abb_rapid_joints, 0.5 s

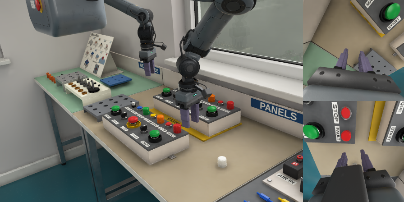R joints 78 51 -125 120 -53 -27 49, 294 -254 117, 0 0 -100, 98 22 0, 43. L joints 83 44 -115 93 -60 -7 -102, 467 282 154, 0 0 -100, -87 -50 0, 34. Torso joints 590. Base. Camera -312 -1019 601, 47 80 -37, 84 -54 -10
T_ROB_R: MoveAbsJ [77.8,51.2,-124.8,119.5,-52.7,-26.9,48.9], vmax, fine, tool0;
T_ROB_R: g_MoveTo 43.4;
T_ROB_L: MoveAbsJ [82.9,44.2,-114.9,93.2,-60.4,-6.8,-101.6], vmax, fine, tool0;
T_ROB_L: g_MoveTo 34.4;
Set_torso [589.7];
Set_base [0.0,0.0,0.0];

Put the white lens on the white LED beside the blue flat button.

T_ROB_R: MoveAbsJ [73.8,64.1,-123.4,112.1,-45.9,-22.8,5.8], vmax, fine, tool0;
T_ROB_L: MoveAbsJ [83.1,44.2,-114.9,93.3,-60.6,-6.7,-101.5], vmax, fine, tool0;
Set_torso [588.4];
Set_base [0.0,-0.1,0.0];
